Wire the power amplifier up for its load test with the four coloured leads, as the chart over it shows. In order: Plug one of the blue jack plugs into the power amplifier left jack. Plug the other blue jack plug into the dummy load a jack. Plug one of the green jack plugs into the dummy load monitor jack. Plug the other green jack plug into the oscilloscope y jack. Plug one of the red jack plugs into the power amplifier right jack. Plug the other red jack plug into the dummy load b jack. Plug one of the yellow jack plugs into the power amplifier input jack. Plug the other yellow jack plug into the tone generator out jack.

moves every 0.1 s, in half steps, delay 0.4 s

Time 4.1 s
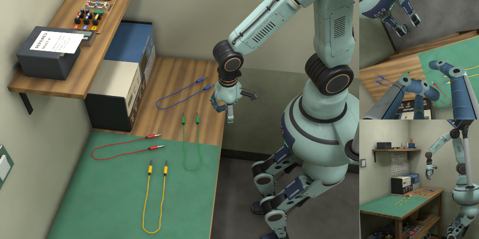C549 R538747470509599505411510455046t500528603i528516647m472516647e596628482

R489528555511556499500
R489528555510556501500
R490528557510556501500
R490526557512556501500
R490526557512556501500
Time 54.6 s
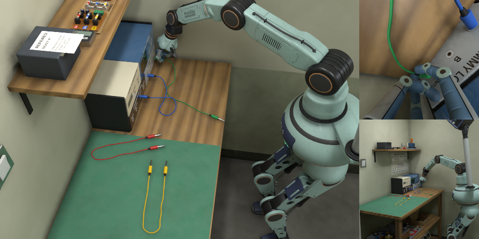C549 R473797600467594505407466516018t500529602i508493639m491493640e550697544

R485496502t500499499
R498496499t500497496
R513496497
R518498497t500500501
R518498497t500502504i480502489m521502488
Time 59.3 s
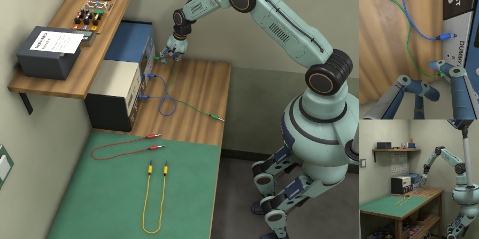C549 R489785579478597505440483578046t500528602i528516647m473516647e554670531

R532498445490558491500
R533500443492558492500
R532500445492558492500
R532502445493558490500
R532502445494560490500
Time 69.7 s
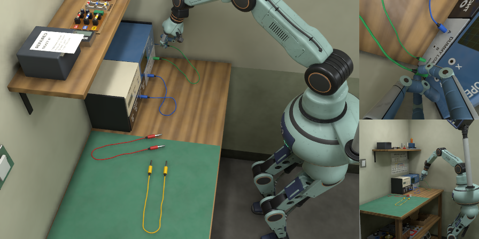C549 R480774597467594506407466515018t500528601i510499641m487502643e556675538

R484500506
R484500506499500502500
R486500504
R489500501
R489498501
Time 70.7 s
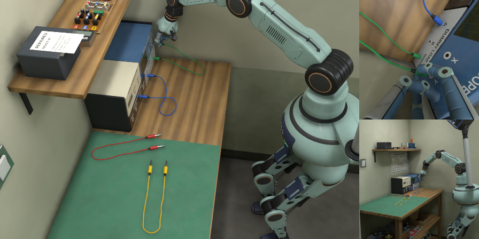C549 R474774600466594505407466516018t500528601i510496641m488500642e553682540

R492502500
R492500500
hold
R498500499
R505500497
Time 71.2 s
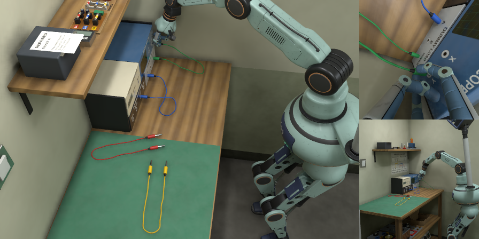C549 R472774600466594505407466516018t500528602i511496640m488498642e552684541

R507500498
hold
hold
R500500500
hold
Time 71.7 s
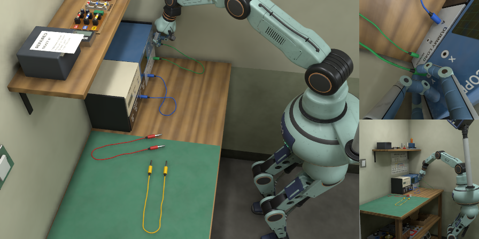C549 R472774600466594506407465516018t500528601i511497641m488499642e553683540

Rt500500501i501503499m501502498
Ri510506499m490506499
Ri510506498m490506498
Rt500500499i510505498m490505498
Ri508508503m493506502
Ri503507506m498505505
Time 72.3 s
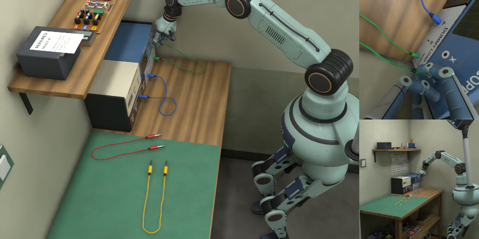C549 R473774600466594506407465516019t500528602i511499641m488501642e553683540

Rt500500501i498504505m502503505
Ri497502504m503502503
Ri497501502m503501502
hold
hold
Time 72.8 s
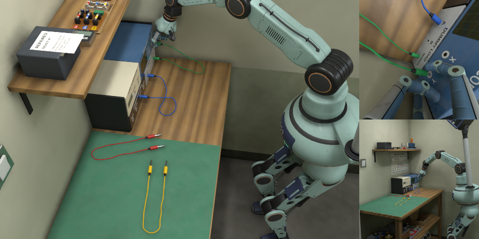C549 R473774600466594506407465516037t500528601i523510644m476510644e553683540

hold
R518504497
R533508495
R526506497
R510502501
hold
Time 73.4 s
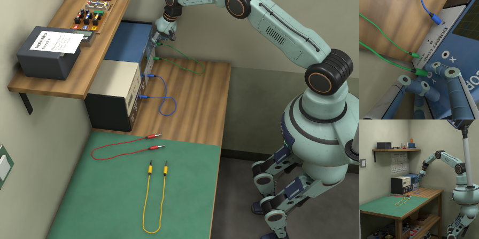C549 R473774600466594506407465516034t500528602i520511646m480512647e553683540

hold
Ri491495501m508495500
Ri482490493m518489492
Ri481489491m519489491
Ri480489487m519489489
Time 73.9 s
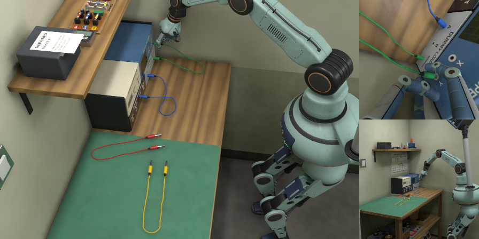C549 R477775599466594506407465516034t500528603i520511646m480512647e555679540

Ri480491485m520491486
Ri479493485m520493485
Ri480495486m520495486
Ri480496487
Rm519496488
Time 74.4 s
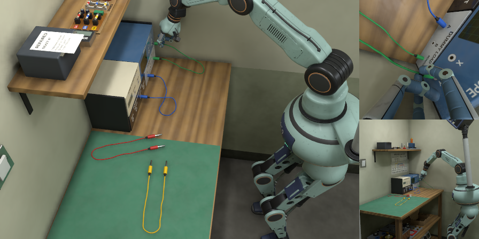C549 R477775599466594506408465516015t500528603i509502643m491502643e555679540

hold
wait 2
R494500500
R482500503
R476500504
R472502503
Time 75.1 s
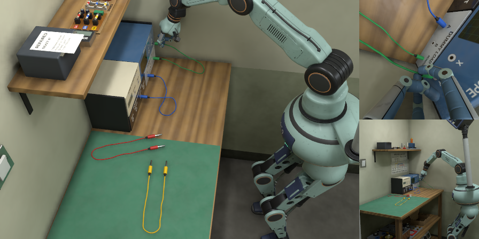C549 R477775599466594506408465516014t500528603i509501642m492501642e554679540

R467500505
R463500504
R463500504
R468502503
R479502502
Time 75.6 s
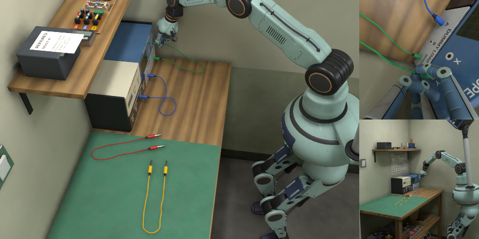C549 R474775600466594505407466516018t500528602i509493639m491493639e553683541

R485500500t500500496
R498500499t500498496
R513502497t500498495
R520502495t500500499
R518502497
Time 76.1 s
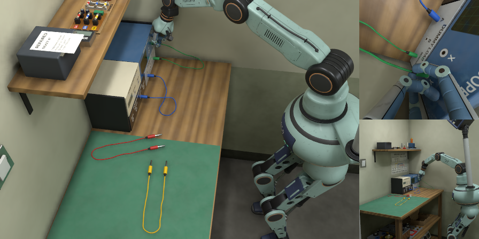C549 R470775601466594505407466516022t500528603i509488637m492488637e551689542

R511502497
hold
hold
hold
Rt500501504i510506499m490506499
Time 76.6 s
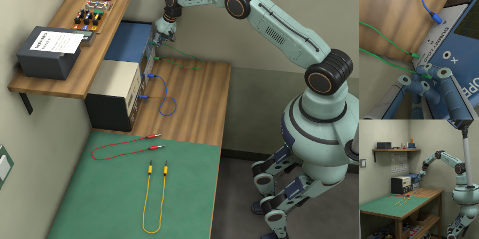C549 R473775600466594506408465516014t500527598i508498641m491498641e553683541

Rt500500502
Ri510505498m490505498
Ri512507500m488507500
Ri514511504m486511504
Rt500501501i510510506m490509506
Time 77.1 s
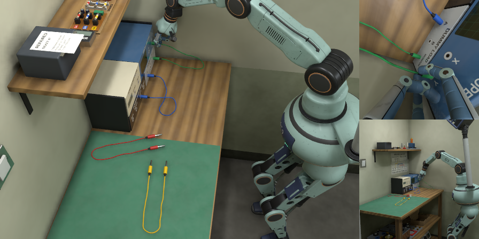C549 R474776600466594506407465516018t500528601i511502641m489502641e553683541

Rt500501502i505506505m492510506
R499498502m494509504
Rm494509504
Rm494505503
Rm497499501
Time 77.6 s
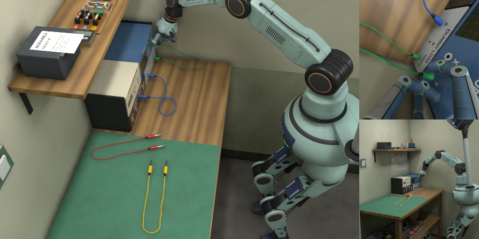C549 R474776600466594506407465516044t500528601i528514644m473514644e553683540

Rm502491498
R502498501
R504490501
R509478496500502500500
R520466481498508499500
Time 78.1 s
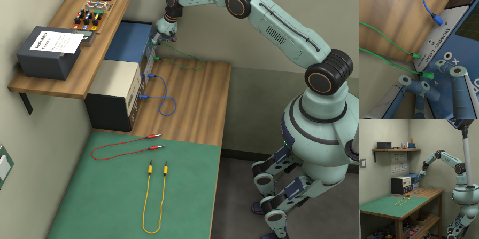C549 R474775600466594506407465515051t500529603i528515646m467521649e553683540

R528462460499516498500
R530478430499528498500
R531498405499538496500
R533506397499544496500i500501501
R532508395499546498500
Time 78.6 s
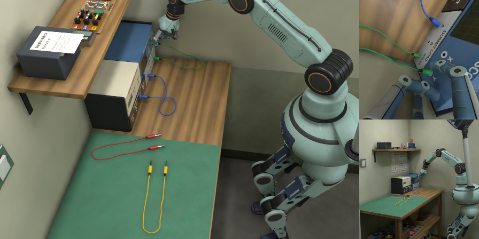C549 R478769596467594508408466521047t500529603i528515646m470513647e555673536

R528510394496546499500
R521510394496548499500i499500500
R515512396494550498500
R508512396494550498500
R503512401495550496500
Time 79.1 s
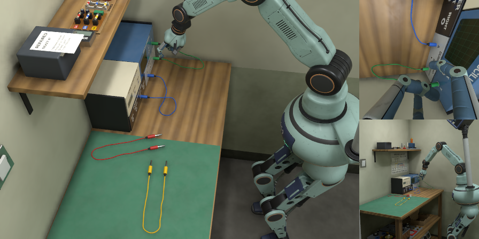C549 R486769572473595518421467552047t500529603i529516647m470513647e558658521

R498514402495552496500
R491516404494552498500
R488516403494554498500
R487514407496554499500
R484516408497552497500
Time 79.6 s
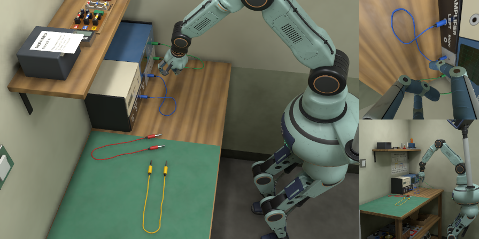C549 R489772544484596525452470583047t500529603i528516647m470513647e557652505

R480516409499552498500
R477516411499552498500
R477516411501552498500
R479518411501552498500
R479518411503552497500
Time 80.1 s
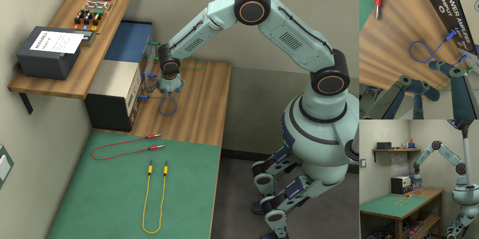C549 R486776518499596527497473596047t500529603i528516647m470513647e551656493

R476518414505552497500
R462522421507552498500
R448526440507548498500
R437530474504536499500
R434528506500524500500
